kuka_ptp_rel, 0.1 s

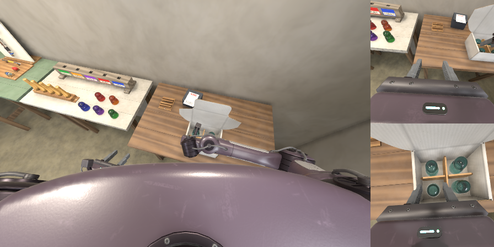R joints 25 31 -76 111 -27 -87 -62, 366 -47 107, 48 -13 -87, -27 -96 0, 53. L joints -4 96 -96 134 62 -5 -133, 256 298 198, 79 -21 -57, -26 -97 0, 54. Torso joints 858. Base. Head 0 62. Camera 117 2 770, 47 0 -88, 0 -100 0

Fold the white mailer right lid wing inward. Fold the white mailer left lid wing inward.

R: PTP_REL {A1 -1.39, A2 -0.17, A3 2.05, A4 1.22, A5 -0.40, A6 -1.14, A7 -1.31}
